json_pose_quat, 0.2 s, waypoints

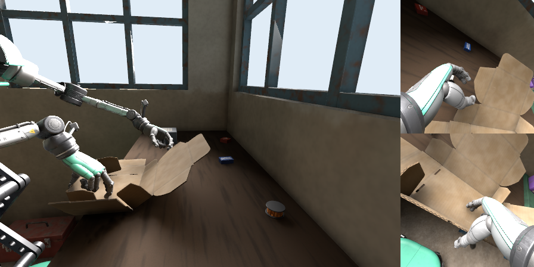R 437 -44 27, -19 6 -98, 98 5 -18, 92, tips 15 -7 124, 24 102 126, 6 98 125, -10 40 66, -22 39 60. L 637 203 92, 24 -86 -44, -88 -39 28, 40, tips 15 -20 124, 24 -74 125, 6 -75 125, -10 -40 66, -22 -39 60. Base. Camera 726 -611 360, 9 96 -25, 100 -8 2
{"right": {"position": [0.437, -0.044, 0.027], "rotation": [0.088, -0.686, -0.721, 0.043], "gripper": 0.092, "thumb": [0.015, -0.007, 0.124], "index": [0.024, 0.102, 0.126], "middle": [0.006, 0.098, 0.125], "ring": [-0.010, 0.040, 0.066], "little": [-0.022, 0.039, 0.060]}, "left": {"position": [0.637, 0.203, 0.092], "rotation": [0.381, 0.748, -0.402, 0.366], "gripper": 0.040, "thumb": [0.015, -0.020, 0.124], "index": [0.024, -0.074, 0.125], "middle": [0.006, -0.075, 0.125], "ring": [-0.010, -0.040, 0.066], "little": [-0.022, -0.039, 0.060]}, "base": [0.000, 0.000, 0.000]}

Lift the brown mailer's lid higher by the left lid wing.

{"right": {"position": [0.434, -0.046, 0.015], "rotation": [0.103, -0.685, -0.718, 0.059], "gripper": 0.096, "thumb": [0.015, -0.007, 0.125], "middle": [0.006, 0.108, 0.126], "ring": [-0.010, 0.040, 0.065], "little": [-0.021, 0.039, 0.060]}, "left": {"position": [0.661, 0.173, 0.089], "rotation": [0.392, 0.763, -0.352, 0.375], "thumb": [0.016, -0.020, 0.125], "index": [0.024, -0.075, 0.125], "ring": [-0.010, -0.041, 0.066], "little": [-0.021, -0.039, 0.060]}}
